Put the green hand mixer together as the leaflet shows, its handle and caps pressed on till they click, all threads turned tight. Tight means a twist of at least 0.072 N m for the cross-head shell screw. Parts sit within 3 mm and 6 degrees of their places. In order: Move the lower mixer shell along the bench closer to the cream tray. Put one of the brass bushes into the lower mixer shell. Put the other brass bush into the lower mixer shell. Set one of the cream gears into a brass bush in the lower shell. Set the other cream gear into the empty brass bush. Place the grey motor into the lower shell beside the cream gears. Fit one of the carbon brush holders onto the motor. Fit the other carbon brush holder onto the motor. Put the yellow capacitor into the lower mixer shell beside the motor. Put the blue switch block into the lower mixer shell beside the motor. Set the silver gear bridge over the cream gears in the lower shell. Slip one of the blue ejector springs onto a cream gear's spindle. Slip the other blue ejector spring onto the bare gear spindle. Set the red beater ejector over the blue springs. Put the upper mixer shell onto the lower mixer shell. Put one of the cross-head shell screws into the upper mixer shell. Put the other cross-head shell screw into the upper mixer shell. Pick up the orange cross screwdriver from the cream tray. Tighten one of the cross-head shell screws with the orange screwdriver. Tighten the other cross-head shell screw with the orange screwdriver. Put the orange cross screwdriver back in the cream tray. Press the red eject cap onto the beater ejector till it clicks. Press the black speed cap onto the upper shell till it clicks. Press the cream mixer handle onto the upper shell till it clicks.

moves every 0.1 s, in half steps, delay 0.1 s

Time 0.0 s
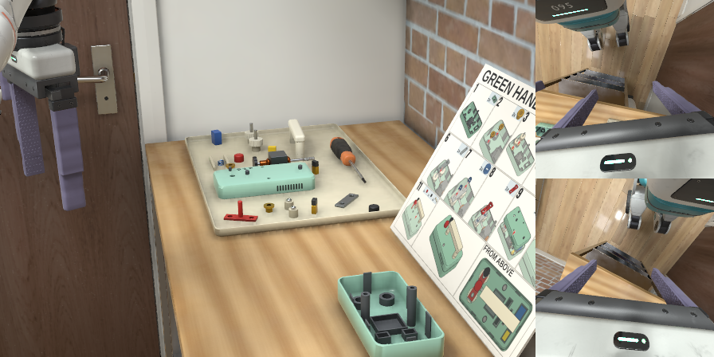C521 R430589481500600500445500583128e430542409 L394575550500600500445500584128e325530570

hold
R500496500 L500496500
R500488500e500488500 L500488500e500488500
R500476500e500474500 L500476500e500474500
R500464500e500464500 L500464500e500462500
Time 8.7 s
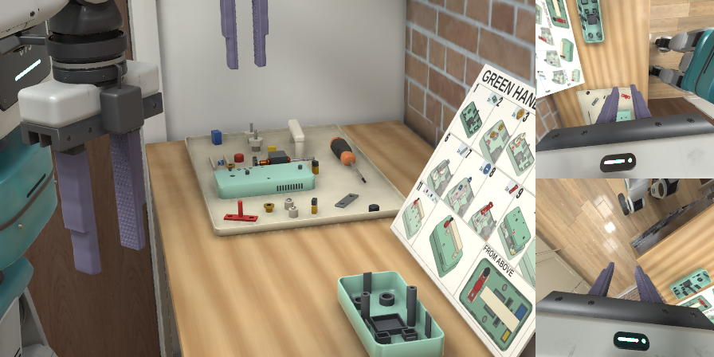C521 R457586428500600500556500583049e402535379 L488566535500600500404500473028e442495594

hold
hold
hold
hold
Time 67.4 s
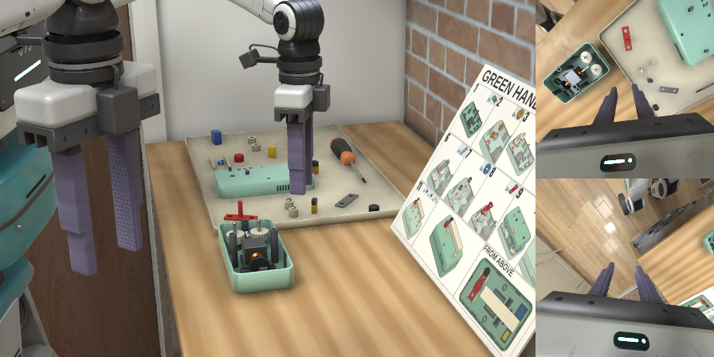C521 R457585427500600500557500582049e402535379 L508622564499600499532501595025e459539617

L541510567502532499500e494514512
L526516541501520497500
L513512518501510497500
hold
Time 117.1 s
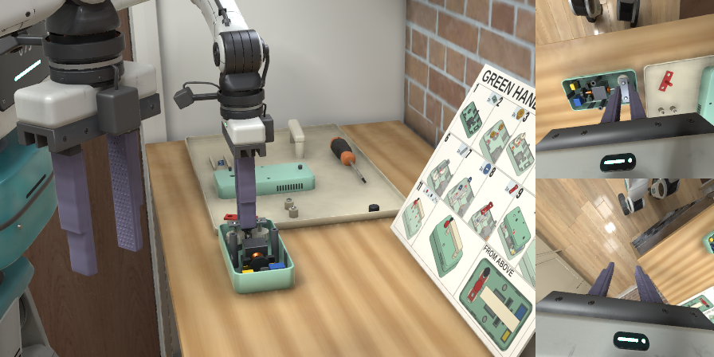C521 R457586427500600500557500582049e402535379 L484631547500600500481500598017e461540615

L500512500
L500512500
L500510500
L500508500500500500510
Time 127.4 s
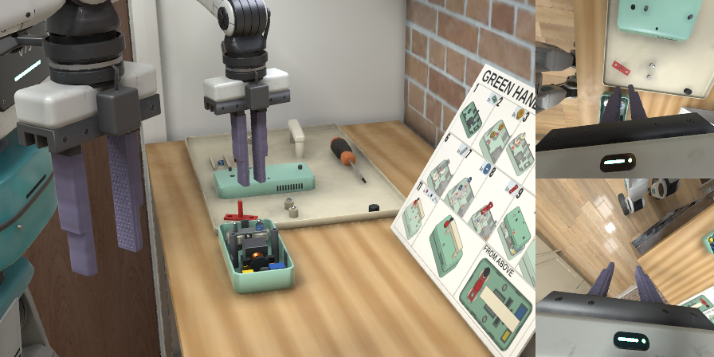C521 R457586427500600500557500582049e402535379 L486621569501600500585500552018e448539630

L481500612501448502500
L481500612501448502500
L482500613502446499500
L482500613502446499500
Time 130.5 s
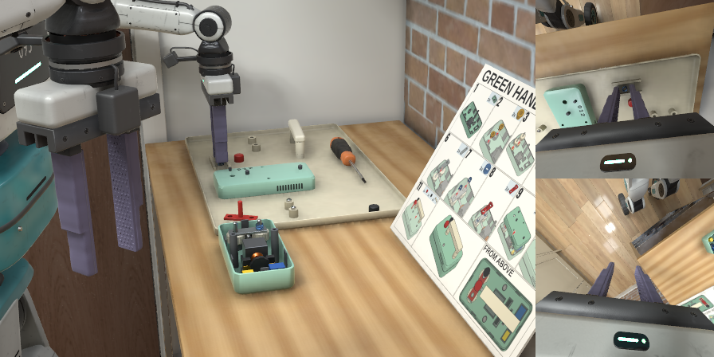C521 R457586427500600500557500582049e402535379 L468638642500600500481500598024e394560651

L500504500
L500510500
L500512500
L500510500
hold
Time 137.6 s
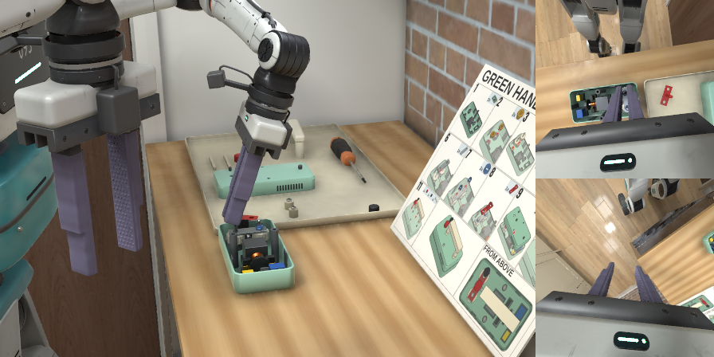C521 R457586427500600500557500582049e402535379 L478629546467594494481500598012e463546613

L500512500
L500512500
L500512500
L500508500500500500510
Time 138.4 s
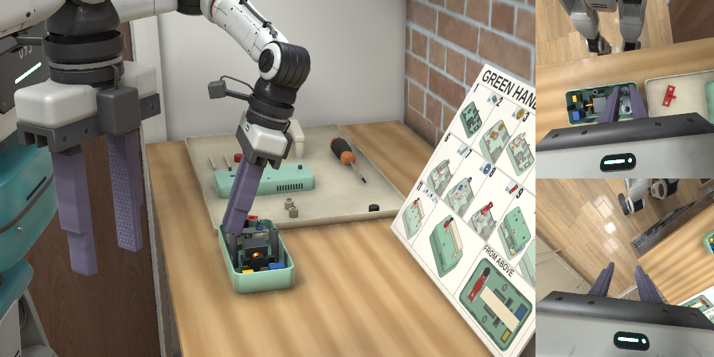C521 R457586427500600500557500582049e402535379 L478632546466594494481500598018e464548612

hold
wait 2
L502472504
L503448512499502498500
L512454548501508484500
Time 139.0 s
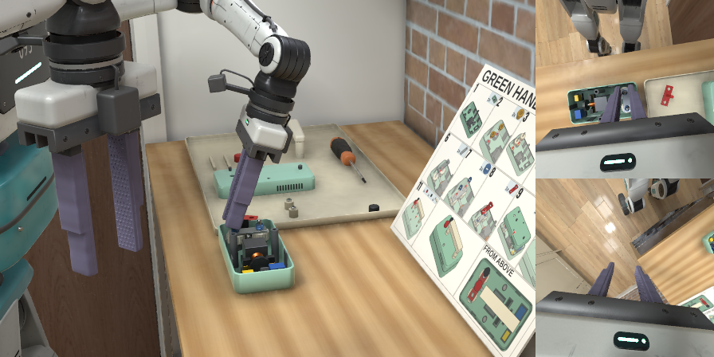C521 R457586427500600500557500582049e402535379 L478628546467594494481500598018e464547613

L519476586503514470500e446472568
L524492604505516464500e432480580
L526500603505516464500e427496575
L520506579504512471500
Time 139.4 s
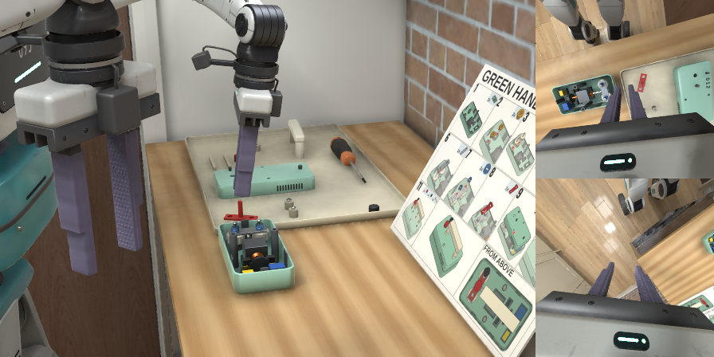C521 R457585427500600500557500582049e402535379 L483623565488599498491501600018e453542626

L512508552505508482500
L506506526503504492500
L503504507501502497500
hold
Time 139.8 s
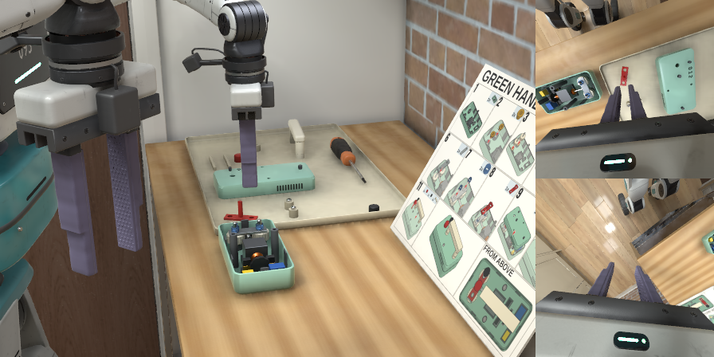C521 R457586427500600500557500582049e402535379 L485625574500600500496500600018e443544635

hold
hold
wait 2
L487516502
L474530501
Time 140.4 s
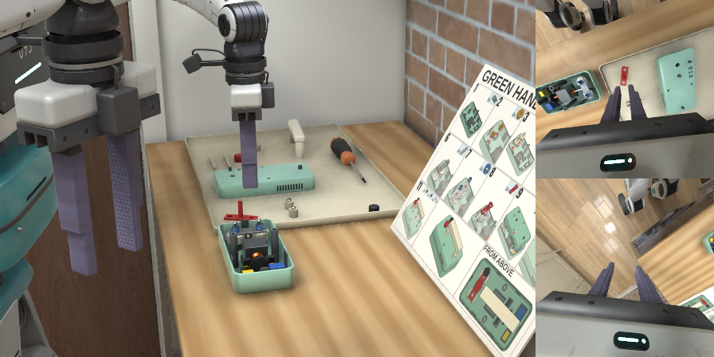C521 R457586427500600500557500582049e402535379 L485625574500600500497500600018e443544635

L476536501
L487536500
L493536499
L498532501
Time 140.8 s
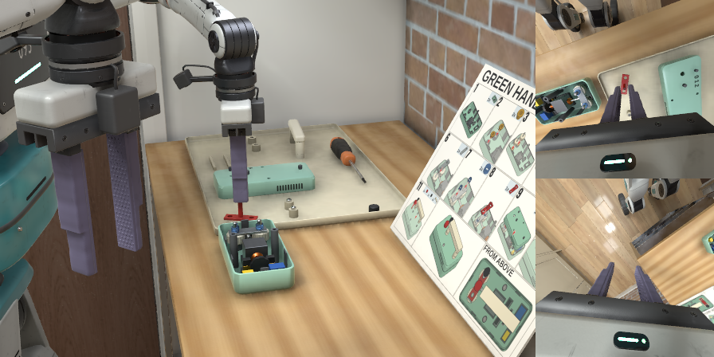C521 R457586427500600500557500582049e402535379 L481632574500600500497500600018e442547636

L500520500
hold
L500500500
L500500500500500500482
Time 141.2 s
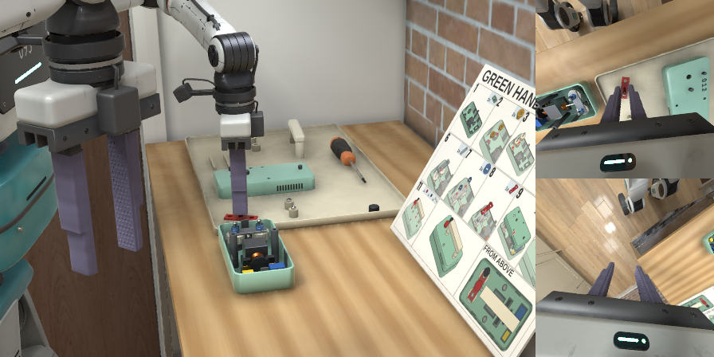C521 R457586427500600500557500582049e402535379 L481637574500600500497500600018e443548636

hold
hold
hold
hold
hold
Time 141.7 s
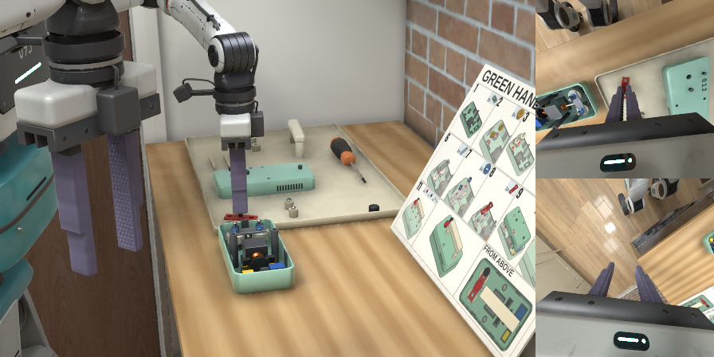C521 R457586427500600500557500582049e402535379 L481637574500600500497500600006e443548636

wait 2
L500472500e495484503
L501442497e494476501
L502426490500498500500e496472497
L502428477500492500500e507468488
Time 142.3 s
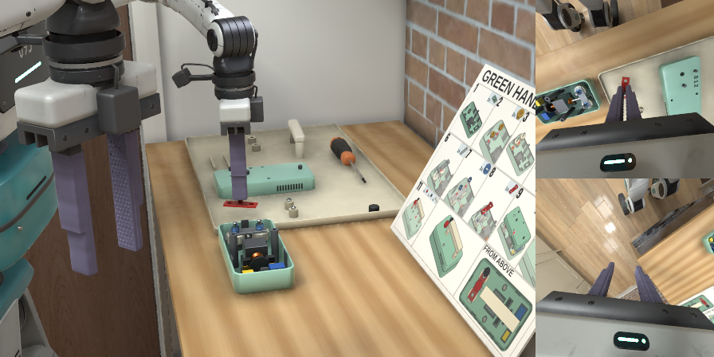C521 R457586427500600500557500582049e402535379 L481629574500600500496500600006e442546636

L509450440501474502500
L513478407501456502500
L514494396500450500500
L513502403497456499500
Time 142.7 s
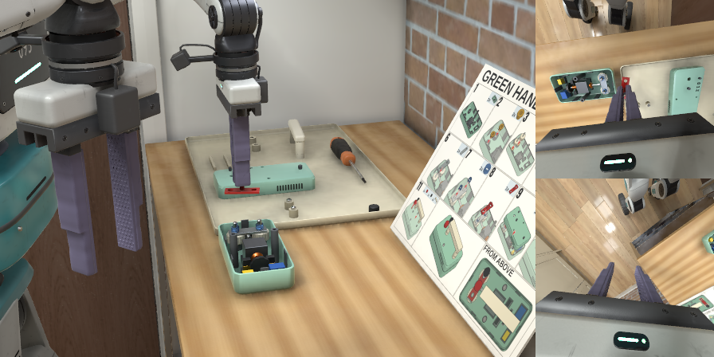C521 R457586427500600500557500582049e402535379 L483620559500600501473499596006e450539628

L508518434497470499500
L505530469497484499500e520502473
L502524490e505502493
Le502506499
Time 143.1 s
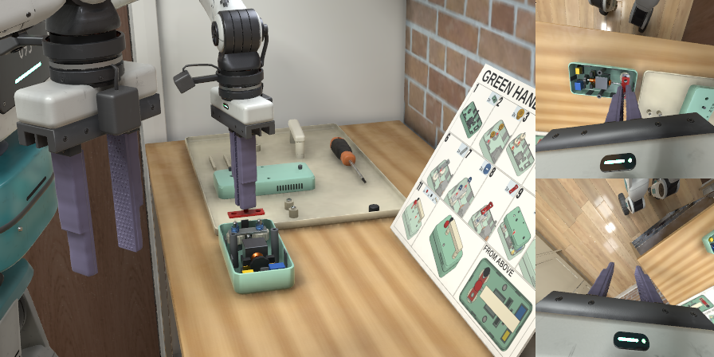C521 R457586427500600500557500582049e402535379 L484624547500600500455500589006e460538616

L500502500
hold
L501502502
hold
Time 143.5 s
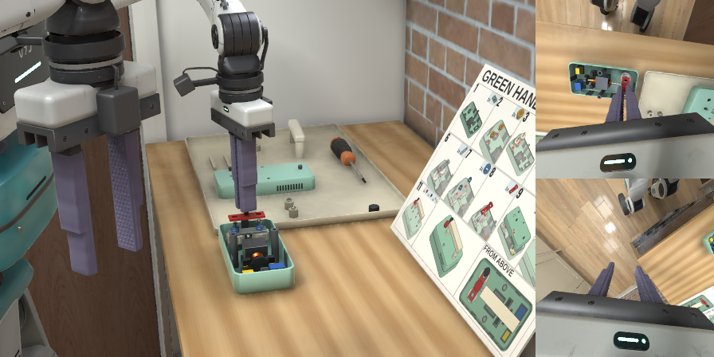C521 R457586427500600500557500582049e402535379 L484624547500600500455500589006e460539616

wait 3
L501502502
L501506502
L501508502
L500508500
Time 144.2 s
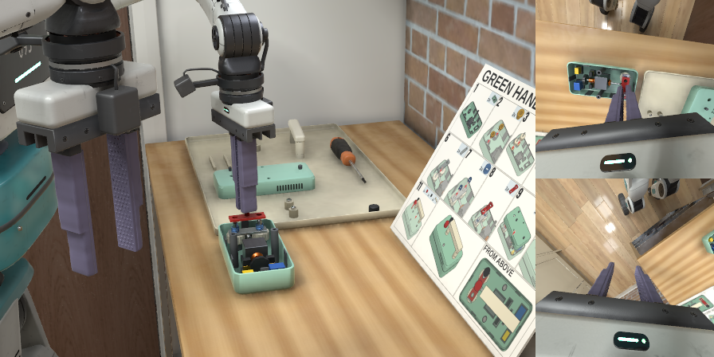C521 R457586427500600500557500582049e402535379 L485625547500600500455500589006e460540616

L500508500
L498508501
L498510501
L500506500
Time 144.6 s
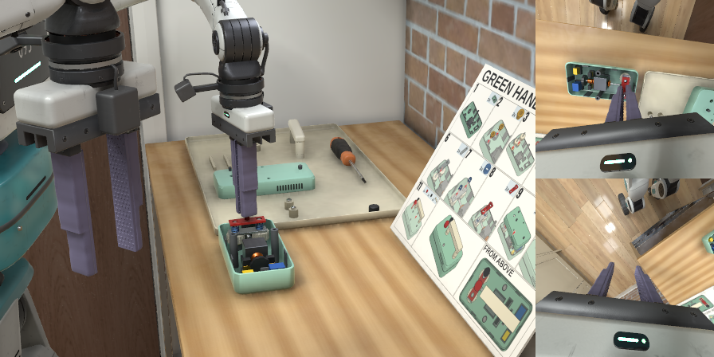C521 R457586427500600500557500582049e402535379 L484627547500600500455500589006e460540616

hold
hold
L500500500501500502510
L500500500501500502506
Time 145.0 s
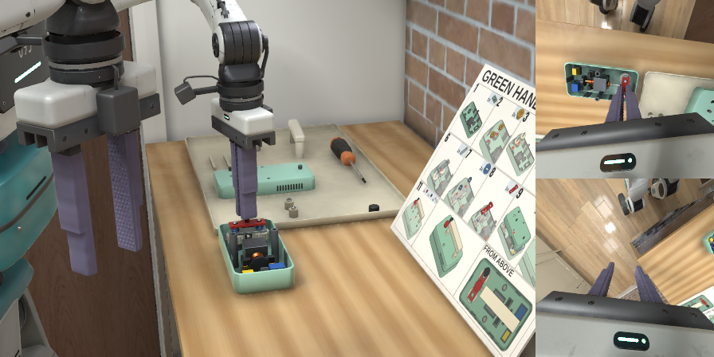C521 R457586427500600500557500582049e402535379 L484627547500600500455500589006e460541616

hold
hold
hold
hold
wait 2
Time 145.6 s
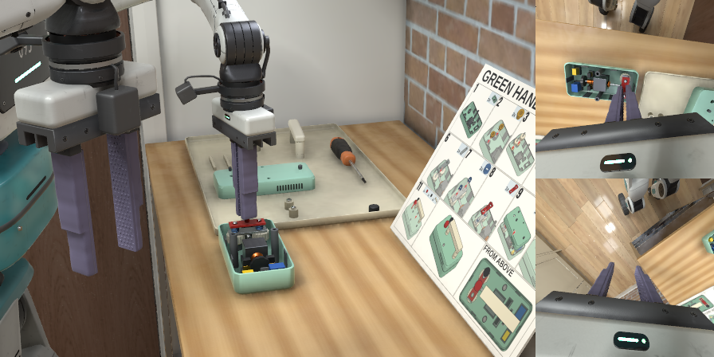C521 R457586427500600500557500582049e402535379 L484627547499600500455500589006e460541616

hold
hold
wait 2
L501476502
L501452506500500500512
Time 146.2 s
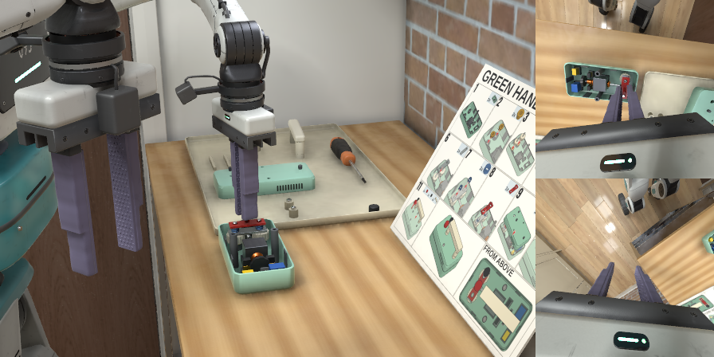C521 R457586427500600500557500582049e402535379 L484627547499600500455500589012e460541616

L502452532499504498500
L505466564500508500529e457486550
L508480590500510500500
L510494604500512500536
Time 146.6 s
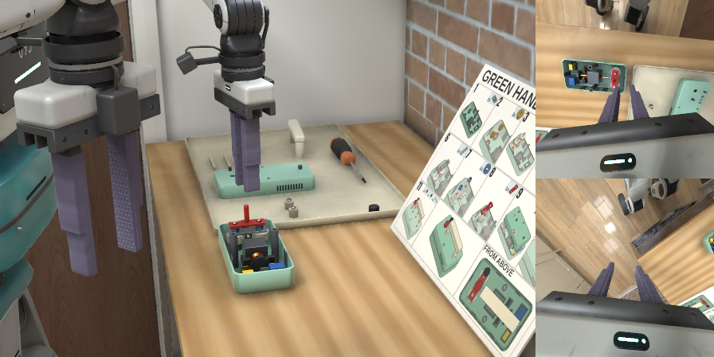C521 R457586427500600500557500582049e402535379 L485618557500600500459500591033e455537622

L510500608500514500500
L508502609503514501517
L508500607503512501500
L509500607502512499517e438516541
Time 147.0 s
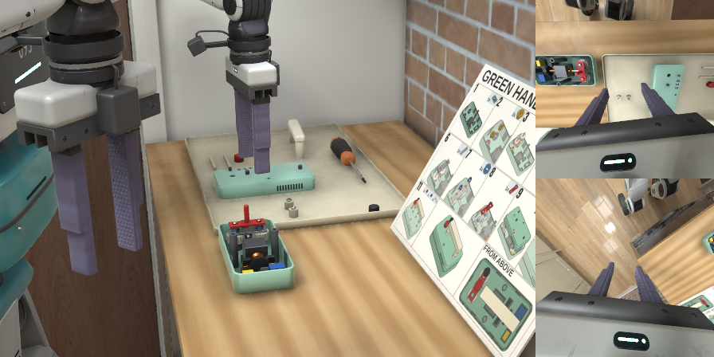C521 R457586427500600500557500582049e402535379 L487618581500600499468500595076e440542637

L510500608502514499500e441516535
L510502604502514499511e450518526
L509510591503510501500e460516519
L506518573503508501500e475516512
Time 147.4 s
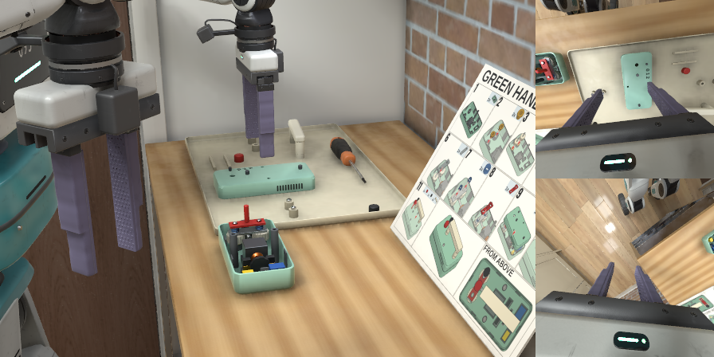C521 R457586427500600500557500582049e402535379 L489618604500600499477501597104e427546645

L504530540e486510507
L501538515502502499500
L501524502
L501508497
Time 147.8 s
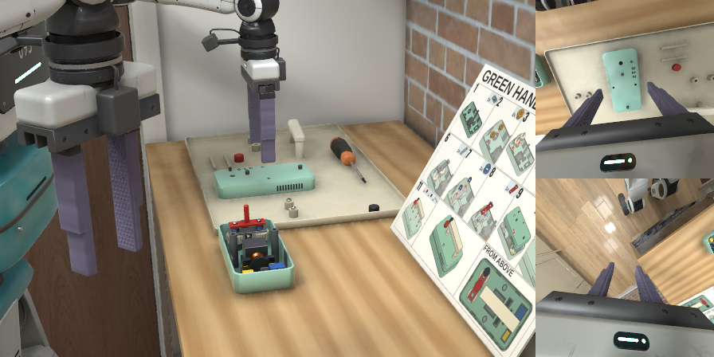C521 R457586427500600500557500582049e402535379 L490624612500600500480500598104e424549646

hold
L500502500
hold
hold
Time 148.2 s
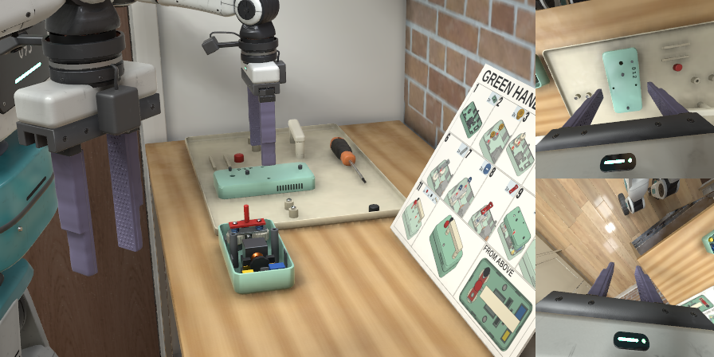C521 R457586427500600500557500582049e402535379 L490625611500600500480500598104e424549646

hold
L500518500
L500538500
L500546500
L499544498
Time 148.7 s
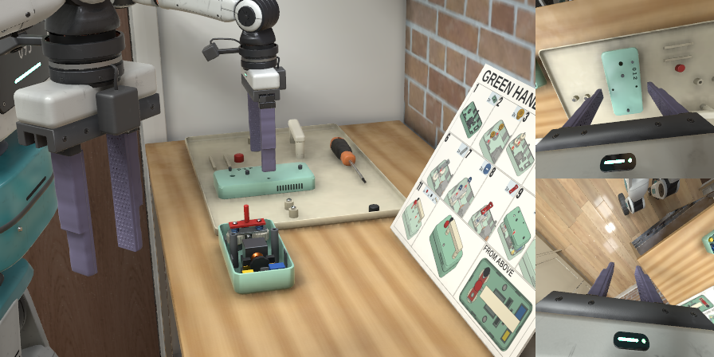C521 R457586427500600500557500582049e402535379 L490629611500600500480500598104e425550646

L499540498
L500536500
L500522500
hold
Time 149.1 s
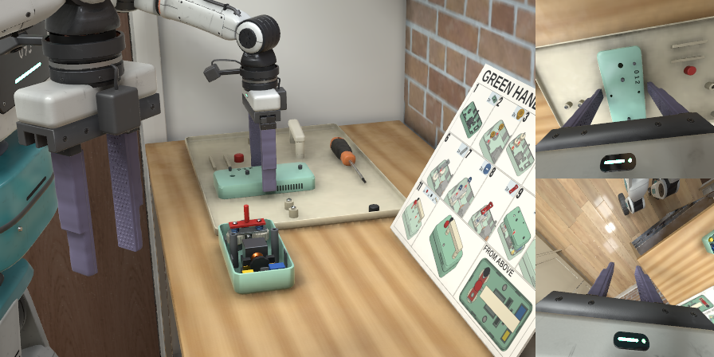C521 R457586427500600500557500582049e402535379 L490638611500600500480499598104e426552646

hold
L500498500500500500460
L501500502500500500460
L501500502500500500460
L500500500
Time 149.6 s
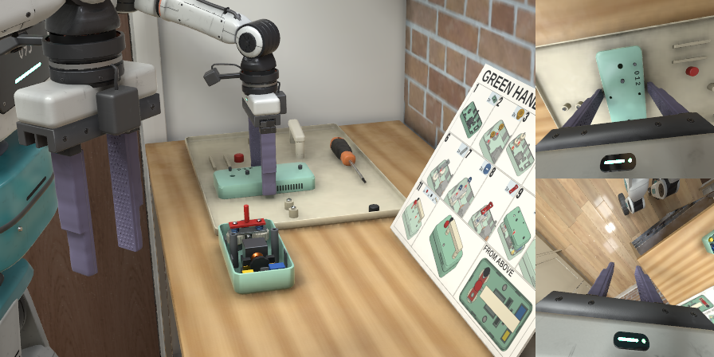C521 R457586427500600500557500582049e402535379 L490639611500600500480500598104e426552646

L500500500500500500460
L500500500500500500490
L500500500500500500490
L500500500500500500490
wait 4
L500472500
L500442500
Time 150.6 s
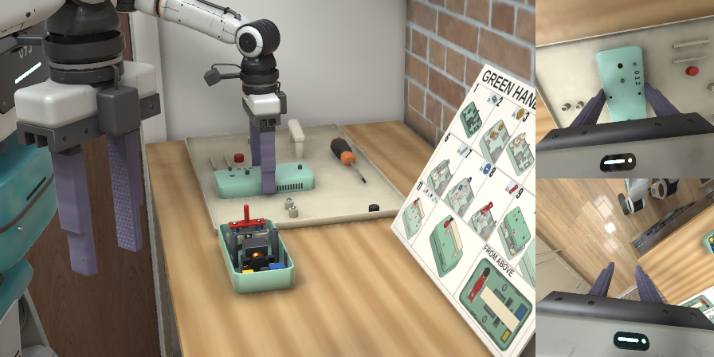C521 R457586427500600500557500582049e402535379 L490639611500600500480499598087e426552646

L499422498
L498416496500502500500e492482502
L493424477500514500500e499478498
L486438453500530500500
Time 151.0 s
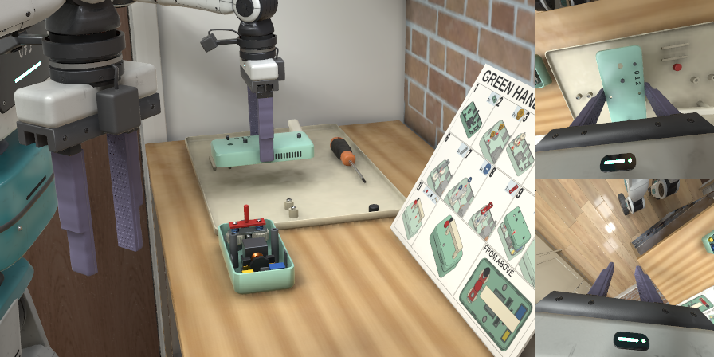C521 R457585427500600500557500582049e402535379 L490621610501600500482500598087e424549646

L476466423501552502500
L468488398499566503500
L466500388498572501500
L465500386498574501500e550476471
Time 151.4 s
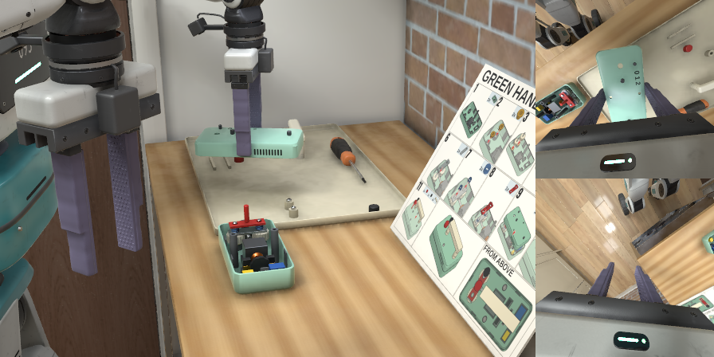C521 R457586427500600500557500582049e402535379 L484615592500600501524499597087e428546644

L465500386498574501500e558472463
L466500388498572501500e564474453
L464500389498572501500e567476445
L466500388498572501500
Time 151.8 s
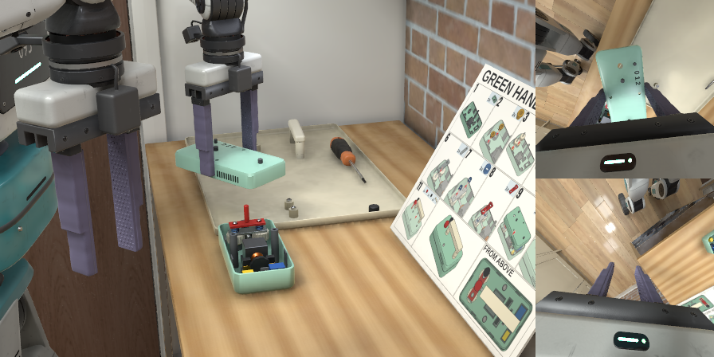C521 R457586427500600500557500582049e402535379 L476615567500600501572500569087e441540636

L467500391497570499500
L469502404498562501500
L478512433498544501500
L488522461498524501500
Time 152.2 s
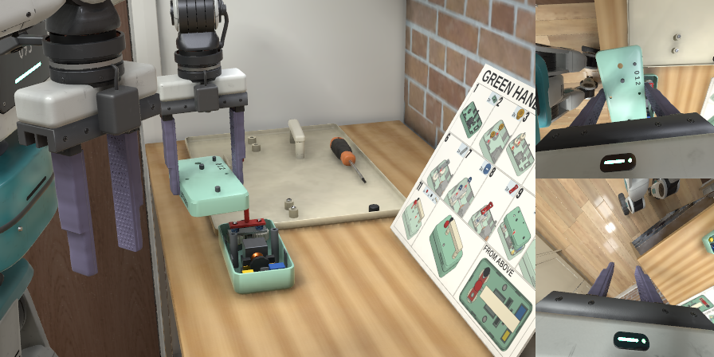C521 R457586427500600500557500582049e402535379 L469616545500600501596500526087e456537620

L497516484497510499500
L501506497
hold
hold
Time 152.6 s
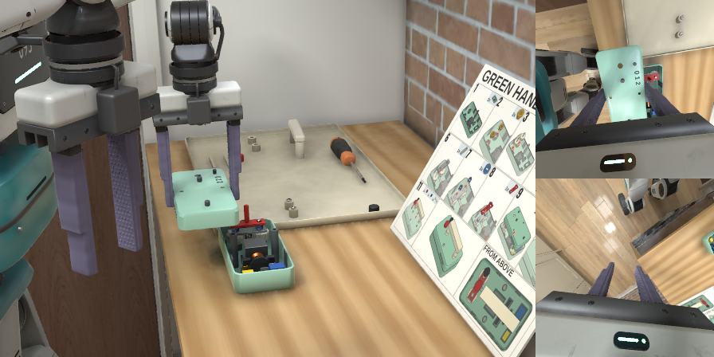C521 R457586427500600500557500582049e402535379 L468619542500600500598500519087e460538616

L500500500
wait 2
L523502489e508494485
L549504476
L561504470
L561506470
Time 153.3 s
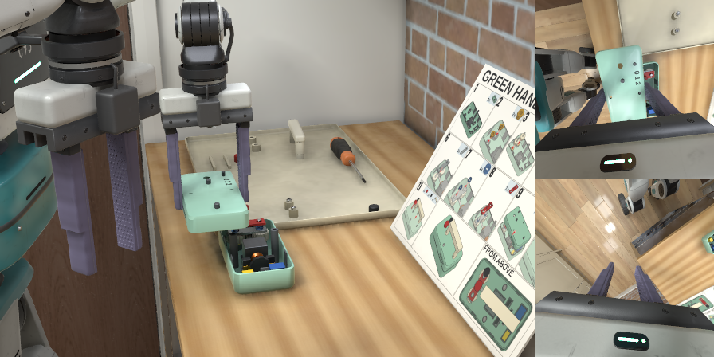C521 R457585427500600500557500582049e402535379 L473619540500600500598500519087e462538613

L558510472
L550514476
L531526485
L511532495
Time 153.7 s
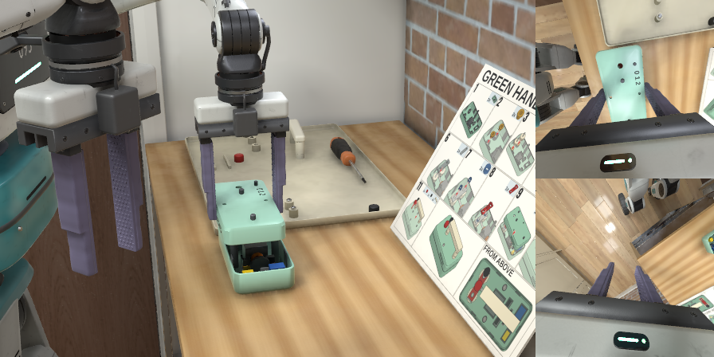C521 R457586427500600500557500582049e402535379 L486622534499600500598501519087e466540605

L502522499
hold
hold
hold
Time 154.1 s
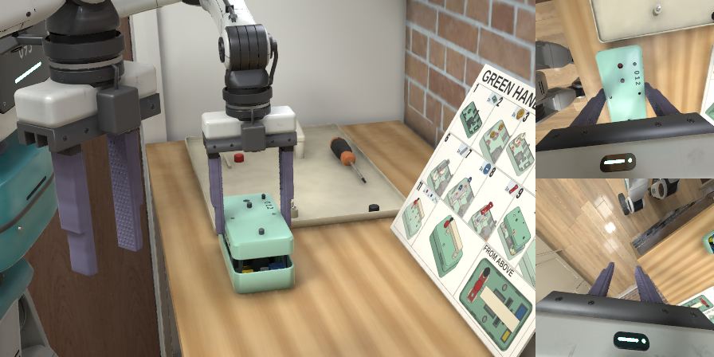C521 R457586427500600500557500582049e402535379 L487626533500600500598500519087e467543604

L500500500
L500502500
L500506500e501498497
L498510501e501498497
L500510500
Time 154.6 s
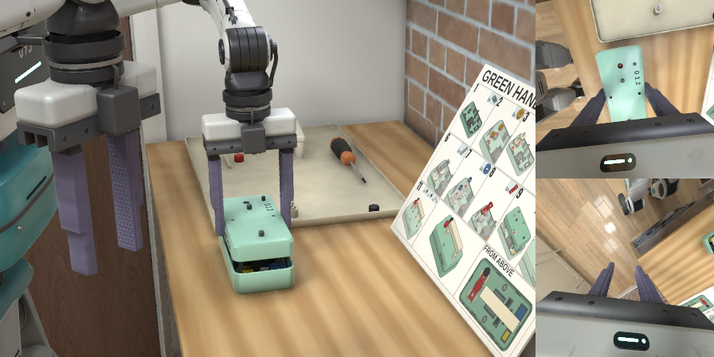C521 R457585427500600500557500582049e402535379 L487627533500600500598500519087e467543604

L500510500
L500510500
L500510500
L500510500
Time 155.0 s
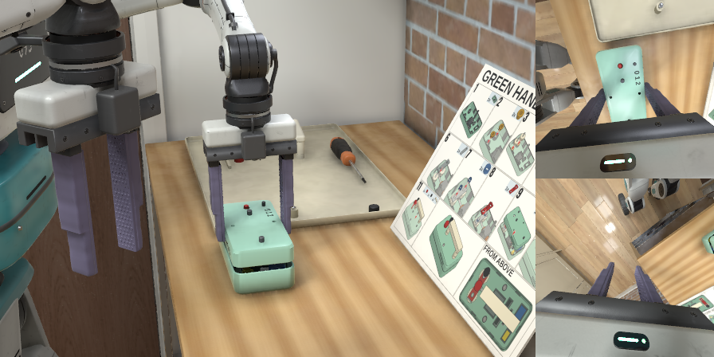C521 R457586427500600500557500582049e402535379 L487629533500600500598500519087e468543603

L500512500
L500508500
hold
hold
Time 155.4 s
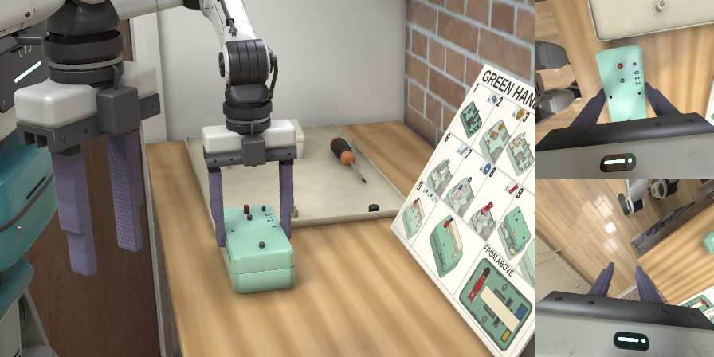C521 R457586427500600500557500582049e402535379 L487631533500600500598500519087e468545603

hold
L500500500500500500510
L500500500500500500506
hold
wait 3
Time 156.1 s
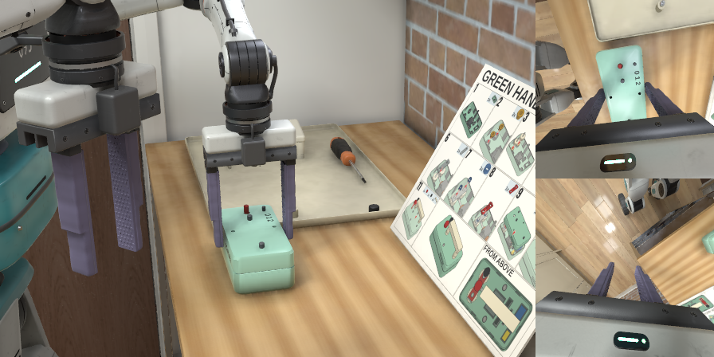C521 R457586427500600500557500582049e402535379 L487631533500600500598500519093e468545603

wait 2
L500474500
L503448505
L510440524
L519450549
